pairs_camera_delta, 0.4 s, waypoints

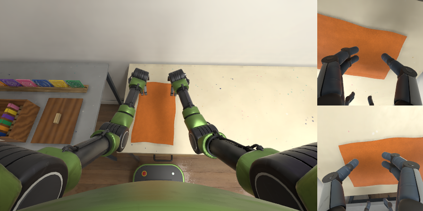R 101 -109 1002, 0 45 89, -7 89 -45, 53, tips 0 -36 145, 12 35 146, -12 35 147. L -99 -113 1004, 0 46 89, -7 -89 45, 52, tips 0 35 146, 12 -34 147, -12 -34 147. Base. Head 0 63. Camera 1773, 0 -45 -89

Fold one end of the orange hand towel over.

R: position x=+0 y=+0 z=-1 rotation rx=+0.0 ry=-0.1 rz=+0.0 thumb thumb_x=+0 thumb_y=+0 thumb_z=+0 index index_x=+0 index_y=+1 index_z=+0 middle middle_x=+0 middle_y=-1 middle_z=+0 | L: position x=+0 y=+0 z=-1 rotation rx=+0.0 ry=-0.1 rz=+0.0 grip=+1 thumb thumb_x=+0 thumb_y=+0 thumb_z=+0 index index_x=+0 index_y=+0 index_z=+0 middle middle_x=+0 middle_y=+0 middle_z=+0 | base forward=+1 left=+17 turn_left=+0.0
